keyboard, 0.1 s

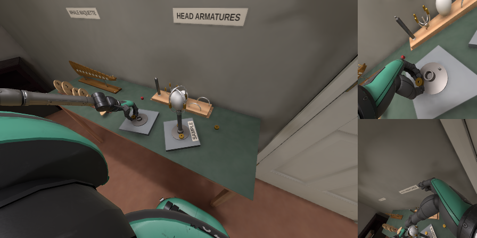R 324 -54 245, -87 20 46, 47 3 88, 96, tips 15 -12 123, 21 106 124, 4 106 125, -13 107 122, -28 104 102. L -293 501 469, -1 100 1, -31 0 -95, 22, tips 16 -26 124, 25 -63 125, 6 -62 126, -11 -42 56, -22 -42 51. Base. Head 27 43. Camera 542, -4 75 66, 100 5 0

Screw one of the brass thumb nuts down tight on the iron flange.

L> q9 z5 thumb 0 2 0 index 0 -3 0 middle 0 -4 0 ring 0 0 2 little 0 1 1
